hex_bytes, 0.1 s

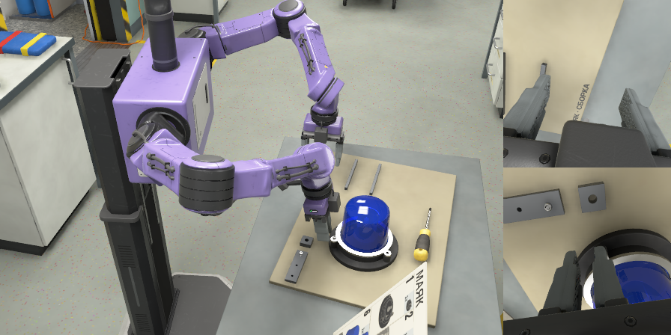R 147 934 946, 16 98 -6, 32 0 95, 18. L 161 885 1178, 0 100 0, -96 0 26, 78. Base. Camera 1864, -2 61 79, 100 3 0

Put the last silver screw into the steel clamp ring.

82E7C080A83D7FE97CCFB8008008008008008002C8800800800
